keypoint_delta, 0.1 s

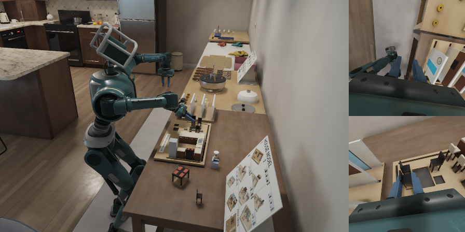R 135 788 1489, 83 53 -18, -21 0 -98, 24. L -53 667 1798, -1 100 1, 96 1 -27, 30. Base. Camera 855, 1 46 89, 100 -1 0

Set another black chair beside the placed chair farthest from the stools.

R500504500499500494501500506 L500500500 B500500500
